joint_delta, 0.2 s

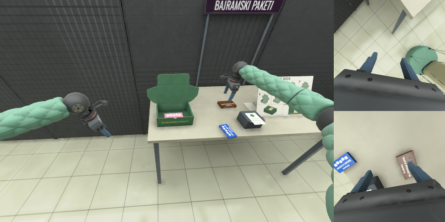R joints 74 53 -70 73 82 -91 -64, 912 -522 148, 2 7 -100, 99 -14 1, 99. L joints 70 69 -75 129 81 -76 3, 616 282 151, 15 -22 -97, -83 -56 0, 65. Torso joints 651. Base. Camera 148 -7 642, 78 -6 -63, -7 -100 0

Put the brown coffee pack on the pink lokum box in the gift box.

R518457480384475507376500 L500501500501501500500500 B500500500
